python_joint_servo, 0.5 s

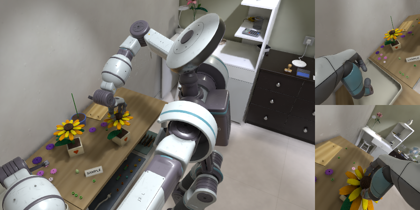R joints 112 34 -122 119 -92 100 5, 508 -188 228, 0 -1 -100, -21 -98 1, 48, tips 21 21 153, 34 88 155, 9 90 155. L joints 109 85 -101 112 91 -50 -3, 602 439 352, 0 0 -100, -87 49 0, 14, tips 24 -34 133, 26 -82 135, 9 -54 93. Torso joints 545. Base. Camera -88 828 1271, 24 -73 -64, -95 -31 0
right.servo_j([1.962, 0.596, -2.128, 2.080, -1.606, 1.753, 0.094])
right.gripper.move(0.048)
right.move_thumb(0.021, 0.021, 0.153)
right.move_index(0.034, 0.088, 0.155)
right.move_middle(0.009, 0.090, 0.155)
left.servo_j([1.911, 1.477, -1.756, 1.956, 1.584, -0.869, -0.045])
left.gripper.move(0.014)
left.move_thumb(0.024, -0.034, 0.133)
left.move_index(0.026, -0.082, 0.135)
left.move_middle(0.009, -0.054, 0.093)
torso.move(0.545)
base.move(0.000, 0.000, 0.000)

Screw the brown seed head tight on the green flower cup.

right.servo_j([1.888, 0.680, -2.023, 1.862, -1.154, 1.654, 0.741])
right.gripper.move(0.033)
right.move_thumb(0.022, 0.024, 0.153)
right.move_index(0.033, 0.086, 0.154)
right.move_middle(0.009, 0.087, 0.154)
left.servo_j([1.915, 1.478, -1.753, 1.958, 1.585, -0.871, -0.045])
torso.move(0.544)
